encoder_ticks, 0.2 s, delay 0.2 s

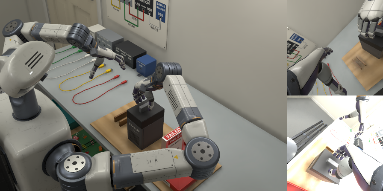R joints 92 36 -75 102 110 -72 -26, 478 -30 201, 1 0 -100, -4 100 0, 49, tips 15 15 124, 21 79 126, 4 79 126, -13 78 122, -28 82 110. L joints 113 60 -87 127 83 -82 58, 464 188 239, -1 1 -100, -98 19 2, 96, tips 15 26 115, 21 -121 115, 4 -121 116, -12 -121 112, -28 -118 92. Torso joints 552. Base. Camera -154 -748 998, 52 59 -62, 76 -65 1
3095,2456,1197,3209,3302,1228,1754,49,15,15,124,21,79,126,4,79,126,-13,78,122,-28,82,110,3335,2726,1060,3495,2988,1113,2713,96,15,26,115,21,-121,115,4,-121,116,-12,-121,112,-28,-118,92,552,0,0,2048

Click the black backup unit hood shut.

3163,2500,1237,3201,3382,1154,1749,93,15,-7,124,21,100,126,4,101,126,-13,102,122,-28,101,104,3339,2723,1062,3492,2992,1109,2713,96,15,27,115,21,-121,115,4,-121,116,-12,-121,112,-28,-117,92,549,0,0,2048
